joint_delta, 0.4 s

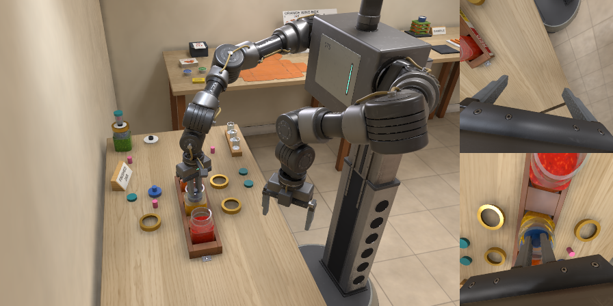R joints 85 -10 -121 49 -63 15 -136, 600 -19 970, 1 0 -100, 94 33 1, 17. L joints 111 44 -126 125 -64 1 -151, 429 310 1093, 0 0 -100, -68 73 0, 110. Torso joints 906. Base. Camera 838 982 1832, -28 -77 -57, -94 33 1

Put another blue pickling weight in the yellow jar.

R499499499498500502499515 B500500500
